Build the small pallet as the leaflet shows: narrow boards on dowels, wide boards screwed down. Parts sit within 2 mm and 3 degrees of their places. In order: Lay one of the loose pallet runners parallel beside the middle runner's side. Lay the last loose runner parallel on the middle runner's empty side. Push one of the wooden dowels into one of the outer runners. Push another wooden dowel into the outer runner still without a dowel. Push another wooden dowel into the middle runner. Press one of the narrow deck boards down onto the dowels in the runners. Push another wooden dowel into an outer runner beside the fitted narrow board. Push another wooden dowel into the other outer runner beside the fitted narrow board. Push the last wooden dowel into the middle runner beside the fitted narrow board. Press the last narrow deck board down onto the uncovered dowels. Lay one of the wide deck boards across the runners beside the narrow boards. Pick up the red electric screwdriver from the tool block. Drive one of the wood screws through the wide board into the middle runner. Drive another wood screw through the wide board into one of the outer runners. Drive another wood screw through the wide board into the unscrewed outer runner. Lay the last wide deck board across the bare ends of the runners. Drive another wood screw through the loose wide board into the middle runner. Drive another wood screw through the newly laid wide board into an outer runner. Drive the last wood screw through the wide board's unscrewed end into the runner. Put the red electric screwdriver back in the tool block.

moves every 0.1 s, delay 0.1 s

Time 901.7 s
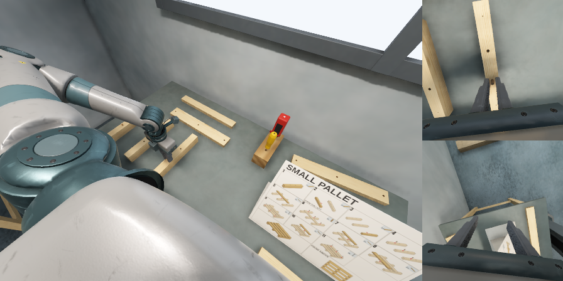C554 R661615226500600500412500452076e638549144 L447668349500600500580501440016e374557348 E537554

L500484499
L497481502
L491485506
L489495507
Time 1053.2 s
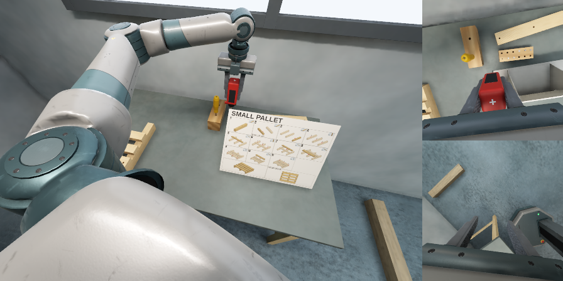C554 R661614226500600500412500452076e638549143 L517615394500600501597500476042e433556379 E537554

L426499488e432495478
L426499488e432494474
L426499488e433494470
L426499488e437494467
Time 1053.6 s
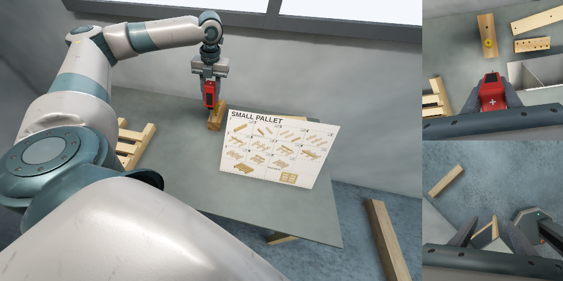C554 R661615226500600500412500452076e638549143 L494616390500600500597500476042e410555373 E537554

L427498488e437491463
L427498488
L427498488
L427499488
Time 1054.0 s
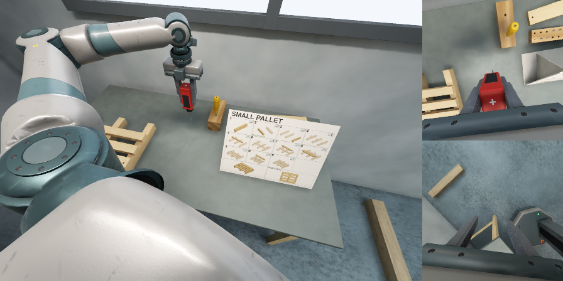C554 R661615226500600500412500452076e638549144 L471616387500600500597500476042e389552361 E537554

L427499488
L427498488
L427498488
L427498488
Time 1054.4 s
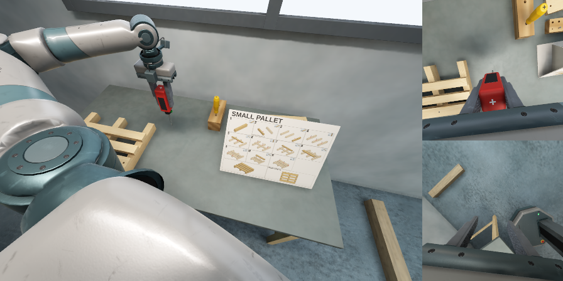C554 R661615226500600500412500452076e638549144 L447616384500600500597500476042e371549344 E537554

L427498488
L427498488e467490443
L428498488e472491445
L428498488e475492445
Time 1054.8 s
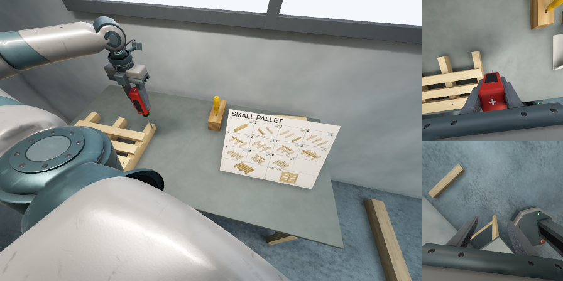C554 R662615226500600500412500452076e639549144 L424616380500600500597500476042e358545326 E537554

L427499488e479491447
L427498488e482494449
L427498488
L427498488
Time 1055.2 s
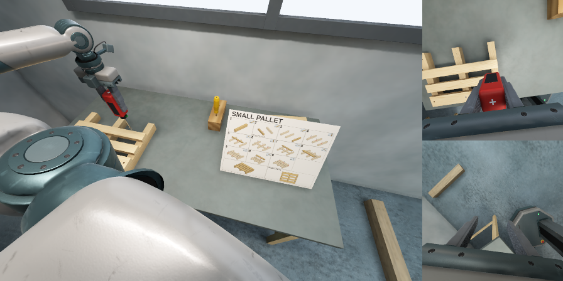C554 R662615226500600500412500452076e639549144 L401616377501600500597499476042e351543308 E537554

L427499488
L427499488
L428498488e494500466
L428498488
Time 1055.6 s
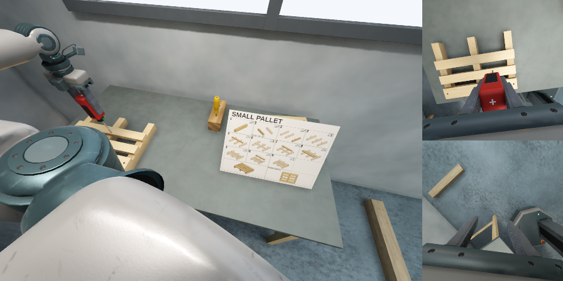C554 R662616226500600500412500452076e639549144 L377617374501600500597499476042e348541294 E537554

L428498487
L427498487
L427498488
L427498488
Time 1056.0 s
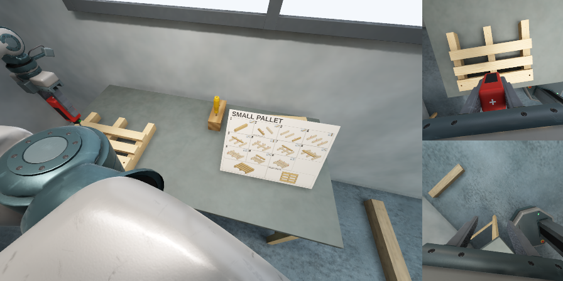C554 R662615226500600500412500452076e639549144 L354616370501600500597499476042e346541286 E537554

L428498488e499504496
L428498488
L429498488
L434498489
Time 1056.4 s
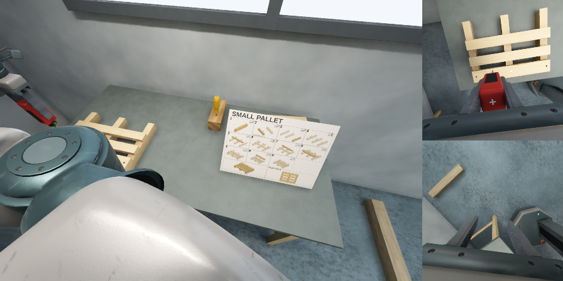C554 R662615226500600500412500452076e639549144 L333616367501600500597499476042e346542284 E537554

L443498490
L462498493
hold
hold
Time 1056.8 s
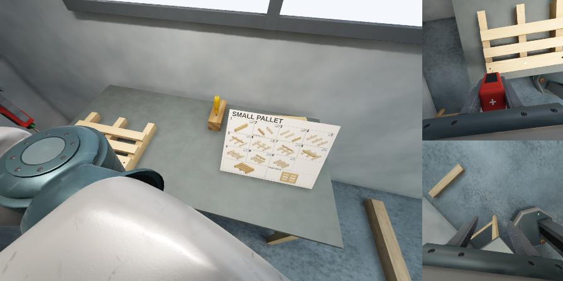C554 R662615226500600500412500452076e639549144 L311616363501600500597499476042e347543287 E537554

hold
hold
hold
L519499503
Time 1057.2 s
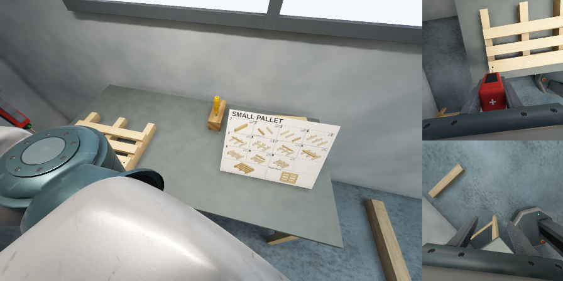C554 R662615226500600500412500452076e639549145 L310616363500600500597500476042e347543287 E537554

L539500506
L558500508
L567500508
L572500509
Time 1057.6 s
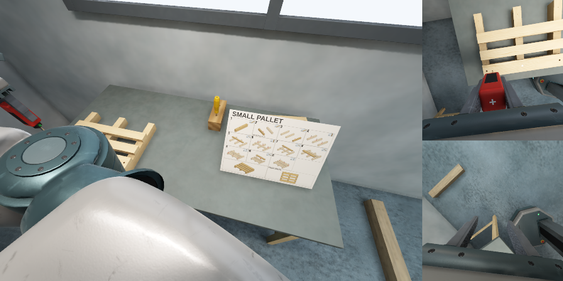C554 R662615226500600500412500452076e639549144 L322617365499600500597501476042e347542285 E537554

L573501509e500500500
L573502509
L573502510
L574501510
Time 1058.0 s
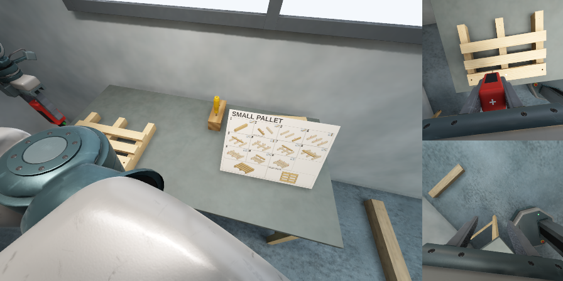C554 R662615226500600500412500452076e639549145 L344618369499600500597501476042e346541284 E537554

L574501510e502502519
L574501510
L573501510
L573502510
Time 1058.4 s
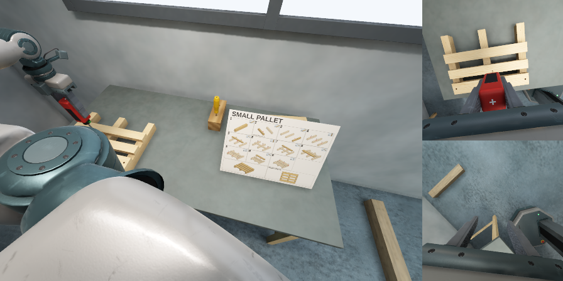C554 R662615226500600500412500452076e639549145 L368619372499600500597501476042e347541289 E537554

L573502509e508505538
L573501509e509507540
L572501509e512508544
L572501510
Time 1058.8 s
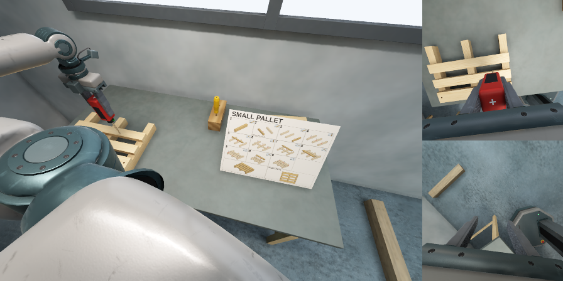C554 R662615226500600500412500452076e639549144 L392620375499600500597501476042e349543301 E537554

L572502509
L572501509
L572501509
L572501509
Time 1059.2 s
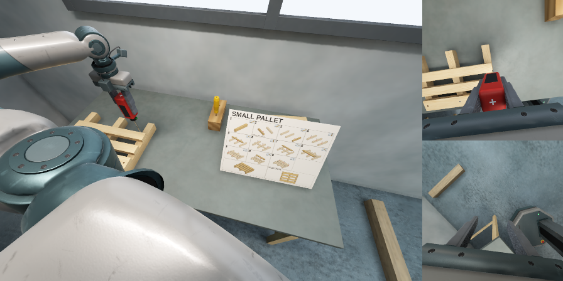C554 R662615226500600500412500452076e639549144 L412621379499600500597501476042e354544317 E537554

L572502509
L572501510
L572502510
L572501509
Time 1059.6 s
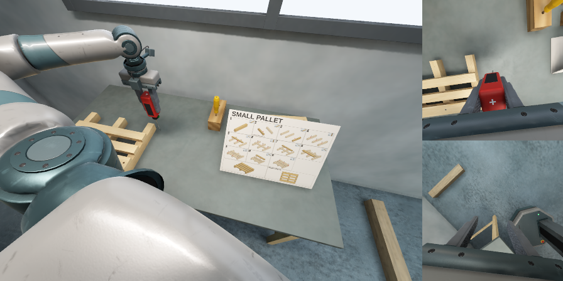C554 R662615226500600500412500452076e639549144 L438622382499600500597500476042e365548336 E537554

L573501509
L572501509e554511552
L572502509e558510549
L572501510e561507546
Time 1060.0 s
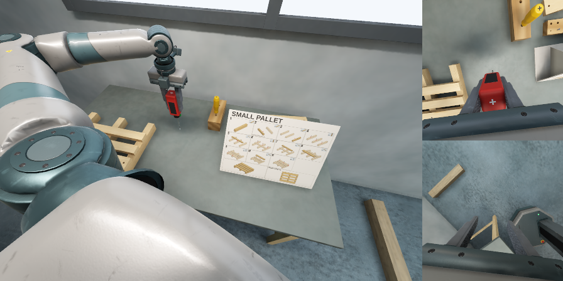C554 R661615226500600500412500452076e638549144 L459623385500600500597500476042e380552353 E537554

L572501509
L572501510
L572501509
L572501509
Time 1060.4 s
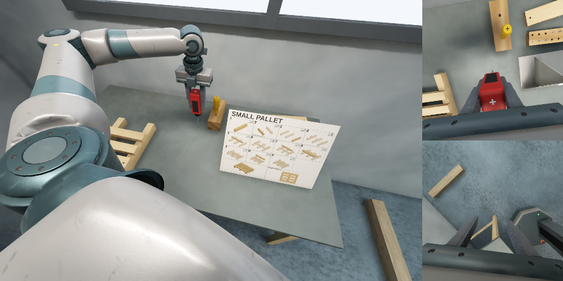C554 R661615226500600500412500452076e638549144 L485624389499600500597500476042e400555367 E537554

L572501509
L572501510
L572501510
L572501510e571504514
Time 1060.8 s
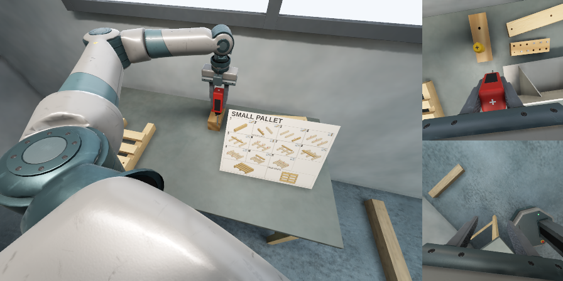C554 R661615226500600500412500452076e638549143 L505625392499600499597500476042e422558377 E537554

L571501510e571503510
L569503509e570502506
L565505509e568502503
L552512507
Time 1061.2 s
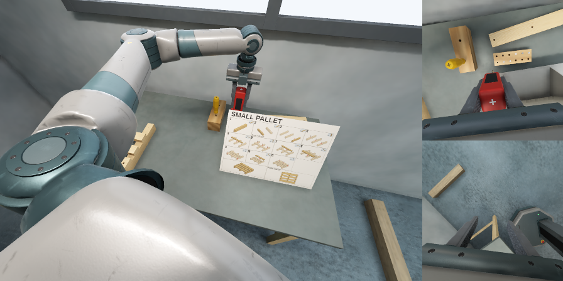C554 R661616226500600500412500452076e638549143 L531627396499600499597500476042e445559380 E537554

L537518505
L519516503
hold
L501502501
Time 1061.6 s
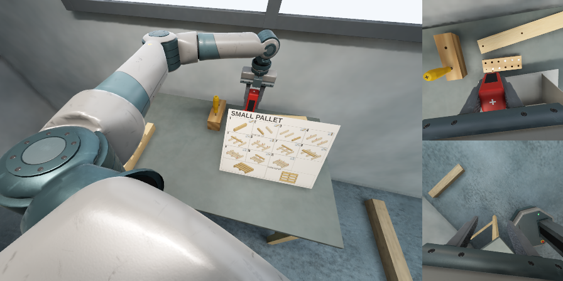C554 R661615226500600500412500452076e637549143 L543631397500600500597500476042e459561380 E537554

hold
hold
hold
hold
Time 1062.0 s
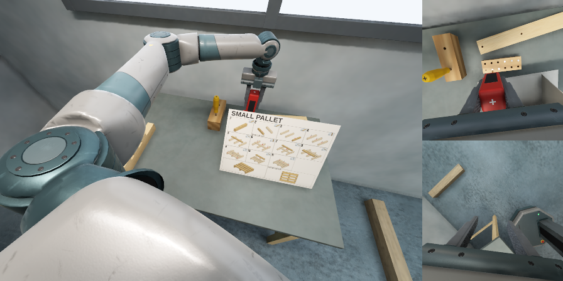C554 R661615226500600500412500452076e638549143 L544632398500600500597500476042e460561380 E537554

hold
L497497500
hold
L497498500
hold
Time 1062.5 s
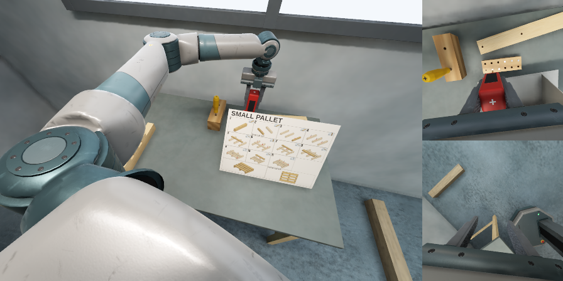C554 R661615226500600500412500452076e638549143 L544632398500600500597500476042e460561380 E537554

hold
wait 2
L499504499
L499510499
L499513499
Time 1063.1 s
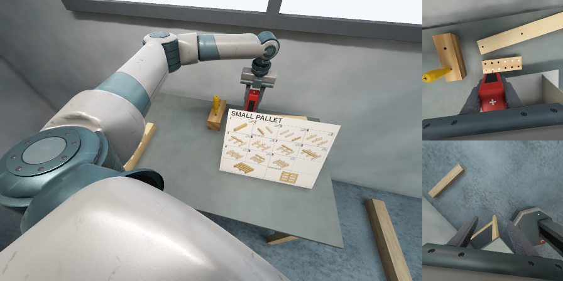C554 R661615226500600500412500452076e637549143 L543632398500600500597500476042e460561380 E537554

L499511499
L499509499
L499508499
hold
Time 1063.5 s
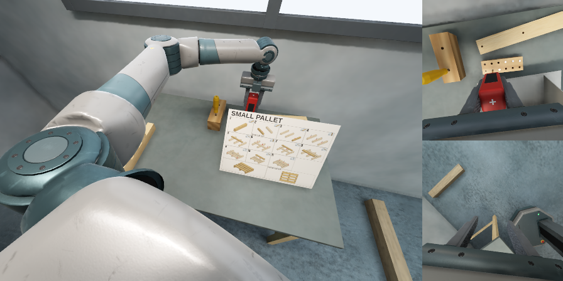C554 R661615226500600500412500452076e637549143 L544636398500600500597500476042e460563380 E537554

hold
hold
L498504500
hold
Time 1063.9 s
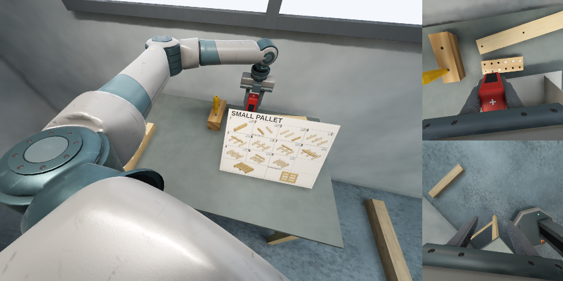C554 R661615226500600500412500452076e638549144 L544637398500600500597500476042e461564380 E537554

hold
hold
hold
hold
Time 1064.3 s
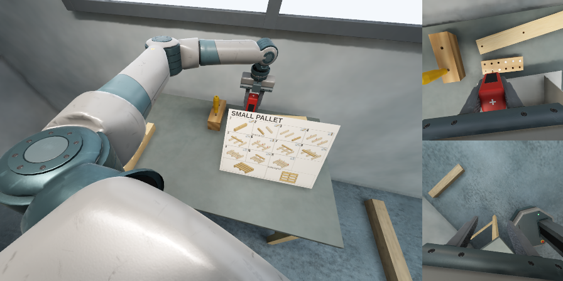C554 R661615226500600500412500452076e638549144 L544637398500600500597500476042e461564380 E537554

hold
hold
hold
hold
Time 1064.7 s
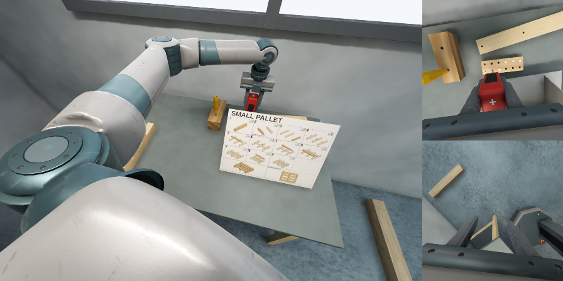C554 R661615226500600500412500452076e638549144 L544637398500600500597500476042e461564380 E537554

hold
hold
hold
hold
